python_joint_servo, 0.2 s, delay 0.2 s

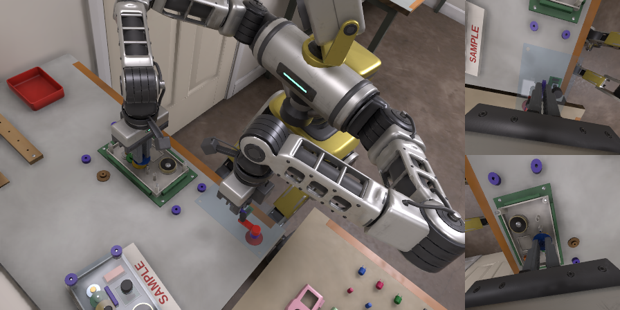R joints 109 30 -103 95 -74 85 -36, 454 -107 62, 0 0 -100, 99 15 0, 12. L joints 111 40 -92 110 -71 95 -11, 389 134 114, 0 0 -100, -99 -15 0, 6. Torso joints 253. Base. Camera 719 316 737, -51 -36 -78, -74 65 18
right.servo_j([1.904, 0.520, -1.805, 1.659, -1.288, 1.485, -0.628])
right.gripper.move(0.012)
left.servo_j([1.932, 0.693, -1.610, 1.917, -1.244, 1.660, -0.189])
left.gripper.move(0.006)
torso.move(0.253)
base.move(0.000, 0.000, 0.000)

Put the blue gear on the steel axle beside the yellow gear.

right.servo_j([1.899, 0.501, -1.804, 1.654, -1.290, 1.479, -0.614])
right.gripper.move(0.000)
left.gripper.move(0.000)
